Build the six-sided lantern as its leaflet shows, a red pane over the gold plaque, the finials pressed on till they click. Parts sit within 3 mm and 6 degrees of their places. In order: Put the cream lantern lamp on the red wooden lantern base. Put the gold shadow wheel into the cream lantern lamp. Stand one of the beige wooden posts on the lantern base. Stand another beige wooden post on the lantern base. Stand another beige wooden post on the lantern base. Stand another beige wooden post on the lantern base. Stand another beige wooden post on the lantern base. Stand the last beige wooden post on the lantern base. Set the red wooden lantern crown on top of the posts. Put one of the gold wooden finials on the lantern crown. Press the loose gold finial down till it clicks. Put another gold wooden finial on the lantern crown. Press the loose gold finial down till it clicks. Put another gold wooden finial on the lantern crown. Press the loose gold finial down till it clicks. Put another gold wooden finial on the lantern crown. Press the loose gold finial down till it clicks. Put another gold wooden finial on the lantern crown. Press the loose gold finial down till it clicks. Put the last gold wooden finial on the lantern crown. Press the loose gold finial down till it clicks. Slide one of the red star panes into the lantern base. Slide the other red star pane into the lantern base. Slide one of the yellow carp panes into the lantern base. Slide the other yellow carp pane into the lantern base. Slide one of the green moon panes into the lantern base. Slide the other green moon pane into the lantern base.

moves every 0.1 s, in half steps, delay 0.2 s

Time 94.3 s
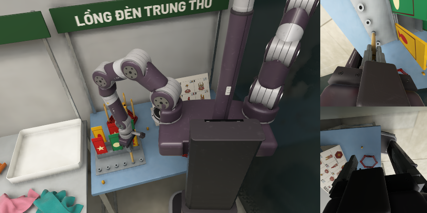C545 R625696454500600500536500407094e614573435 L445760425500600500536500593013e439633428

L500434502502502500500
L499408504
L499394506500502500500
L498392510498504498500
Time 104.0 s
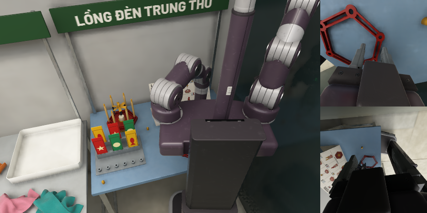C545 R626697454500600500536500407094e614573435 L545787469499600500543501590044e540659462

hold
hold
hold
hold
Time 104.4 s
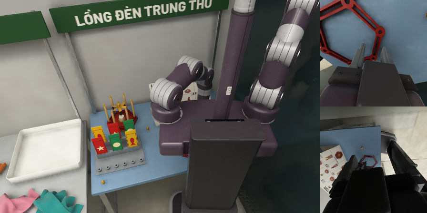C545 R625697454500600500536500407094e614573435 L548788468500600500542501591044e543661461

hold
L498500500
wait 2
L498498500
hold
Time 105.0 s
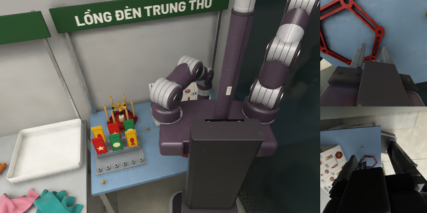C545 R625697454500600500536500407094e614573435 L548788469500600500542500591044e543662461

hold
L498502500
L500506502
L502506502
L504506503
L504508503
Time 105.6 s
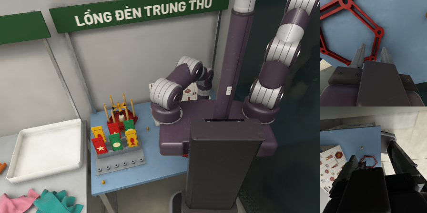C545 R625697454500600500536500407094e614573435 L549789469500600500542500591044e544663462

L502508502
L502508502502502498500
L502508502
L500508500
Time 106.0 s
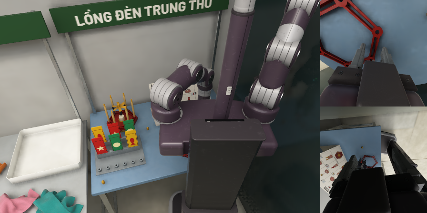C545 R625697454500600500536500407094e614573435 L549791470500600500542500591044e544665463

L498508498
L500508500
L498508500
hold
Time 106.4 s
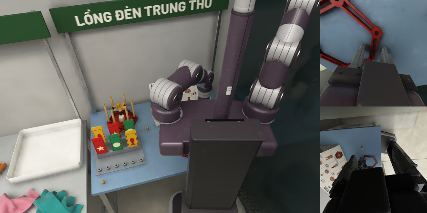C545 R625697454500600500536500407094e614573435 L550794470500600500543500590044e544667463

hold
hold
L500498498500500500460
L500498498500500500460
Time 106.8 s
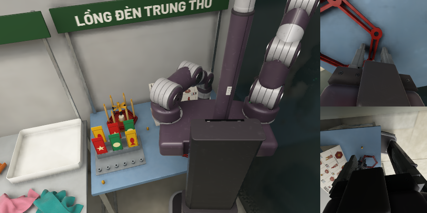C545 R625697454500600500536500407094e614573435 L550795470500600500543500590044e544668463

L498500498500500500461
L498500500
hold
hold
hold
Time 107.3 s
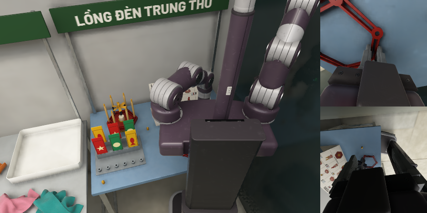C545 R625697454500600500536500407094e614573435 L550794471500600500543500591016e544668463

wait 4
L496500497
hold
L498500498
hold
L498498498
L498484498
L496466497
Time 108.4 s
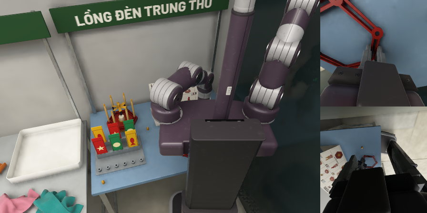C545 R625697454500600500536500407094e614573435 L550794470500600500543500590016e544668463

L490438500500504500500
L477416503498508500500
L461408508498512502500
L446412513500518502500
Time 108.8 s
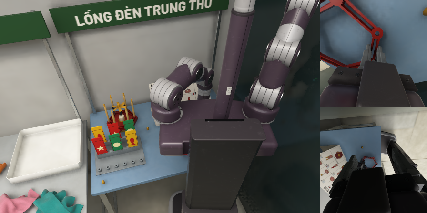C545 R625697454500600500536500407094e614573435 L549785471501600501545499589016e541656462

L433420519500522502500
L424428521498526502500
L420436522498528500500
L416442521500528500500
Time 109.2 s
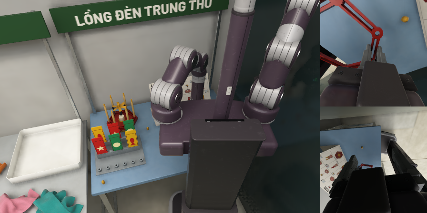C545 R625697454500600500536500407094e614573435 L537766476500600501557499582016e530638467

Re500500502 L412446520500526502500e435446537
L412450518500526502500
Re500500502 L410454518500526500500e425456515
L409458516498526500500e422462500
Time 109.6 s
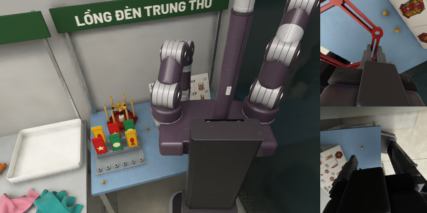C545 R625697454500600500536500407094e614573435 L521755481501600500571499570016e518629469

L405458515498526500500e421466496
L403460516500526500500
L403464516500528502500
L402470518500528502500
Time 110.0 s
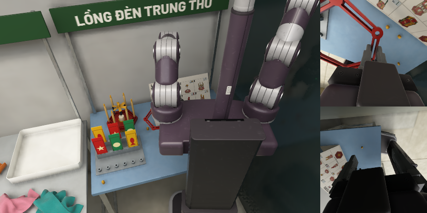C545 R625697454500600500536500407094e614573436 L502745485501600500584499554016e501620470

L402476520500528502500
L403480525500530502500
L402488527500534502500
L402494529500536502500
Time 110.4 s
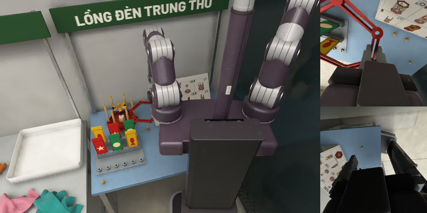C545 R625697454500600500536500407094e614573436 L478739490501600500594499533016e482615468

L402498530500538502500
L403500533502538502500
L407504534502540500500
L413508533500540500500
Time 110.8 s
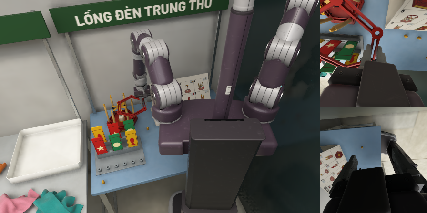C545 R625696454500600500536500407094e614573436 L457738497501600500600499506016e470619468

L426508530502534502500
L442508523502526502500
L460504516502518502500
L474502509502512502500
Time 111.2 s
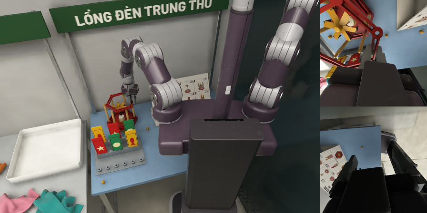C545 R625696454500600500536500407094e614573436 L442739503501600499598499481016e463625468

L487500503
hold
L500498498500502500500
hold
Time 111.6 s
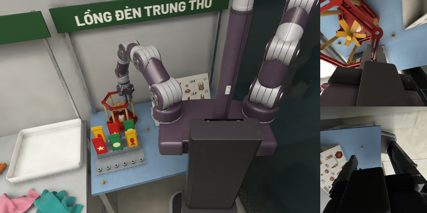C545 R625696454500600500536500407094e614573436 L435741506500600500596500472016e460629468

hold
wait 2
L502496498
L504496499
hold
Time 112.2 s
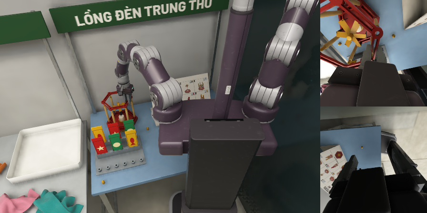C545 R625696454500600500536500407094e614573436 L435741505500600500596500471016e460629468

hold
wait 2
L500502498
L500508498
L500508498
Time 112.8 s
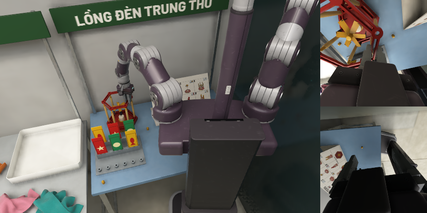C545 R625696454500600500536500407094e614573436 L435740506500600500596500471016e460629469

L500508498
L501508496
L501508496
L500506498
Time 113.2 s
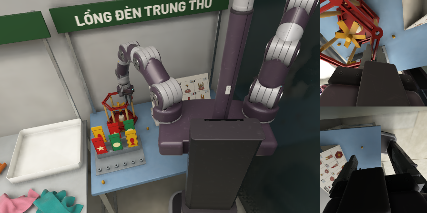C545 R625696454500600500536500407094e614573436 L435743506500600500596499471016e460631469

L502506498
L502508498
L500510498
L500508498
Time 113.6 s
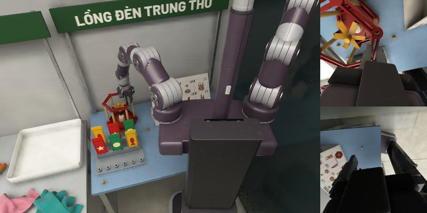C545 R625696454500600500536500407094e614573436 L435745506500600500596500471016e459633469

L500506498
L500508498
L500508498
L502508498
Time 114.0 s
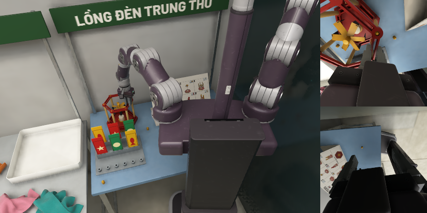C545 R625696454500600500536500407094e614573436 L435747506500600500596499471016e459635469

L503506496
L503506496500500500500
L500498498500500500500
hold
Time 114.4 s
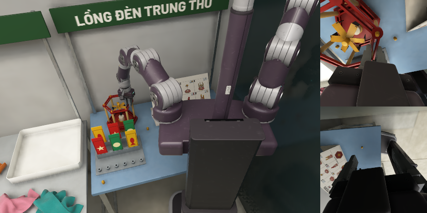C545 R625696454500600500536500407094e614573436 L435749506500600500596500471016e459637469

hold
hold
hold
hold
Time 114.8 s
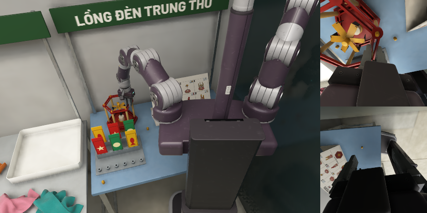C545 R625696454500600500536500407094e614573436 L435749506500600500596500471016e459636469

L501498496500500500520
hold
hold
hold
hold
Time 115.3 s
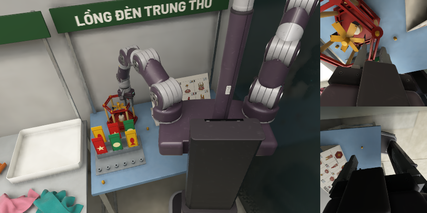C545 R625696454500600500536500407094e614573436 L435749505500600500596500471036e459636469

hold
L502484498
L505472497
L522474494
L543480489498502500508
L571484484
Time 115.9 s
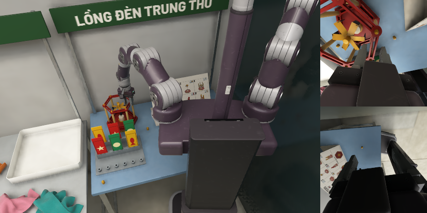C545 R625696454500600500536500407094e614573436 L436745505500600501596500471036e460634469

L596488481500504500500
L607492477500506500500
L609496476500508500500
L609502478500510498500
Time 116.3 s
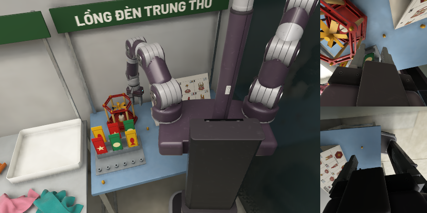C545 R625696454500600500536500407094e614573436 L456743502499600500595501468044e471624471

L607506477498512498500
L607512477498512498500
L607518477500512498500
L605524477500514498500
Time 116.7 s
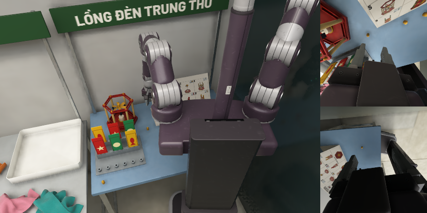C545 R625696454500600500536500407094e614573436 L480744498499600500592500460044e486622473

L603530479500516498500
L601538478500516498500
L598542480500516498500
L596544479500516500500
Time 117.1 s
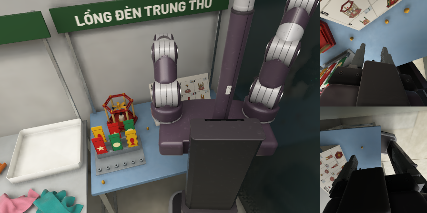C545 R625697454500600500536500407094e614573436 L500750494499600500588501452044e498624474

L596546479500516500500
L597546475500516498500
L598544473500516498500
L598542473500516498500
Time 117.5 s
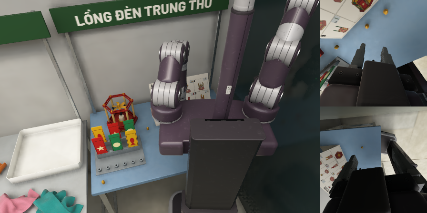C545 R625697454500600500536500407094e614573436 L521760490499600500581501442044e515633474

L598542473500516498500
L598540473500516498500
L599538474501516496500
L598538471501514496500
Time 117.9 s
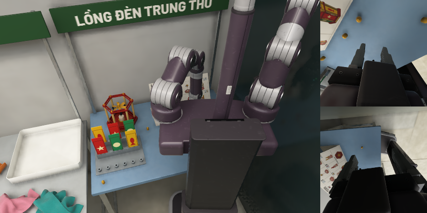C545 R625697454500600500536500407094e614573436 L545770483499600500573501431044e536646467

L598538470500512498500
L598538470500510498500
L596536471500510498500
L583530474500508498500
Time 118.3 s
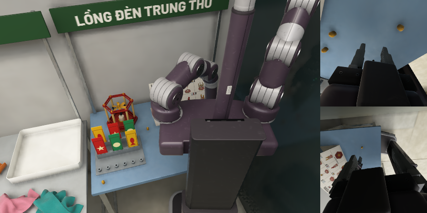C545 R625697454500600500536500407094e614573436 L564778478499600500567501425044e547654461

L568524479501506496500
L550518484
L535512489500502498500
L518506493
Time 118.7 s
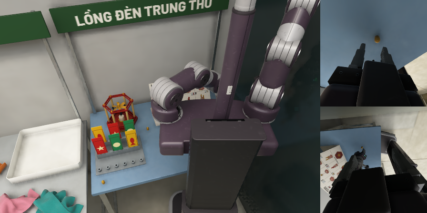C545 R625697454500600500536500407094e614573436 L581784473499600500563501422044e555664452

hold
hold
hold
hold
hold
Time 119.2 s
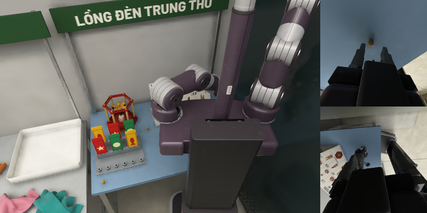C545 R625697454500600500536500407094e614573436 L585786472500600500562500422044e556668450

L496498499
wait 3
L498500500
L497502504
L497504505
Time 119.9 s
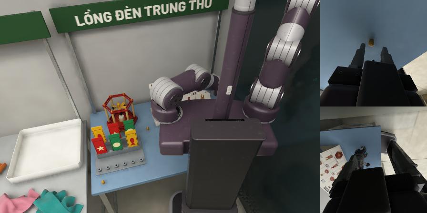C545 R625697454500600500536500407094e614573436 L584786472500600500562500422044e556668450

L497506505
L497506505
L497506504
L500506502
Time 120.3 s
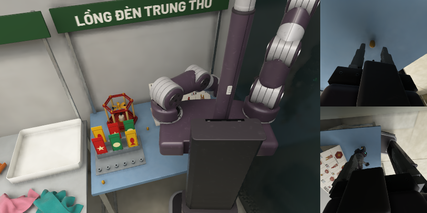C545 R625697454500600500536500407094e614573436 L584787473500600500562500422044e555670450

L498508500
L498508500
L498510498
L500508500
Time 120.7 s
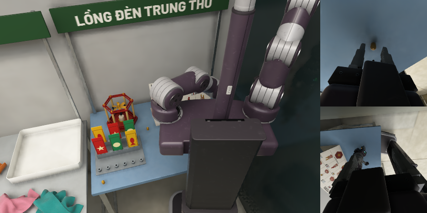C545 R625697454500600500536500407094e614573436 L584789474499600500562500422044e555673450

L498508500
L496508497
L498508498
L498506498
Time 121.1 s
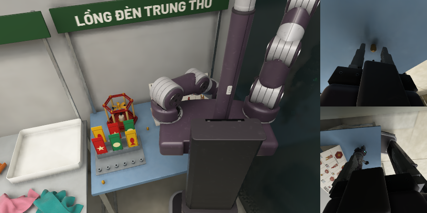C545 R625697454500600500536500407094e614573436 L584791474499600500562500422044e554676450

hold
hold
hold
R498500498 L498500500
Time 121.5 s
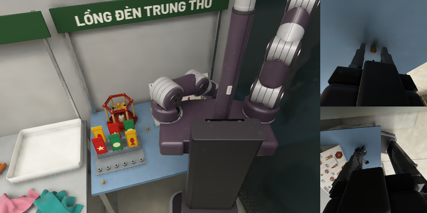C545 R625697454500600500536500407094e614573436 L584792474500600500562500422044e554677449

R498504498 L498504500
R496506497e500508500 L498506498e502506502
hold
hold
hold
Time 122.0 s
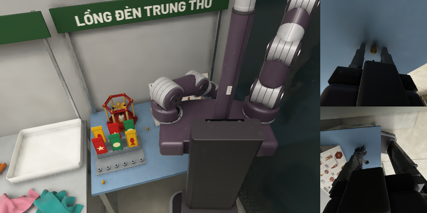C545 R625698454500600500536500407094e614574436 L584794474500600500562500422044e554678450

hold
L498498500500500500460
L498498500500500500460
L498498498500500500471
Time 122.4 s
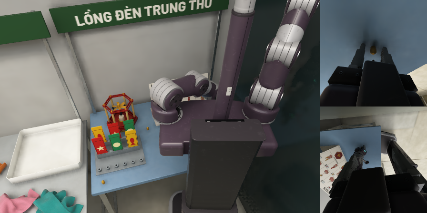C545 R625698454500600500536500407094e614574436 L584794474500600500562500422043e554678450

hold
hold
hold
L498488500
L492474500
